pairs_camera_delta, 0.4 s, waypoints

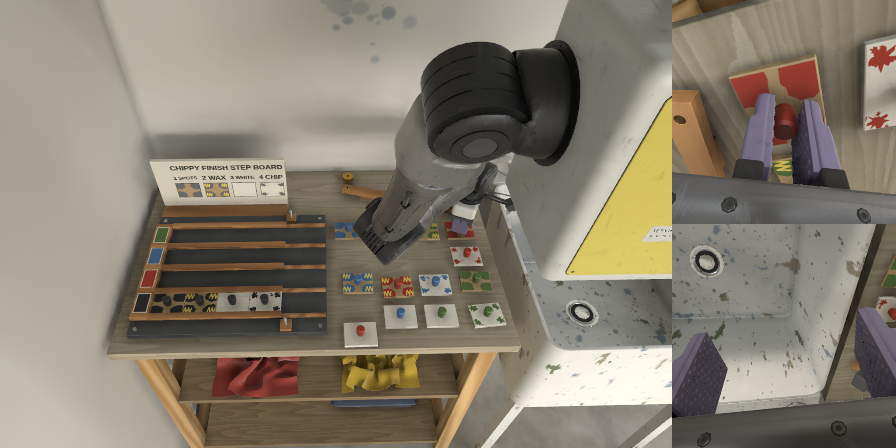R 561 9 963, -14 68 72, -95 10 -28, 94. L 311 2 1214, 0 67 74, -40 68 -62, 17. Base. Camera 1743, 0 -67 -74

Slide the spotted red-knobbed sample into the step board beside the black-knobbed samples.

L: position x=+0 y=-8 z=-8 rotation rx=+0.0 ry=+0.0 rz=+0.2 grip=-17 | base forward=+0 left=+0 turn_left=+0.0
